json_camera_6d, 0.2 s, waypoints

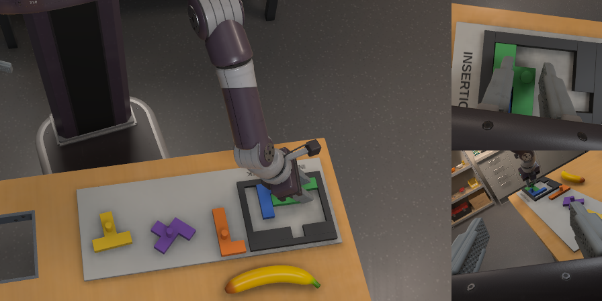R -437 -113 1357, 97 25 9, -21 92 -32, 94. L 169 84 1533, 51 37 78, 10 87 -48, 32. Camera 1414, 6 -49 -87
{"right": {"position": [-0.437, -0.113, 1.357], "rotation": [0.159, -0.295, -0.942, -0.207, 0.923, -0.324], "gripper": 0.094}, "left": {"position": [0.169, 0.084, 1.533], "rotation": [0.851, -0.327, -0.410, 0.104, 0.871, -0.479], "gripper": 0.032}}

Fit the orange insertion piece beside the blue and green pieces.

{"right": {"position": [-0.437, -0.113, 1.357], "rotation": [0.159, -0.297, -0.942, -0.207, 0.923, -0.326], "gripper": 0.094}, "left": {"position": [0.171, 0.073, 1.512], "rotation": [0.848, -0.330, -0.415, 0.108, 0.874, -0.474], "gripper": 0.032}}
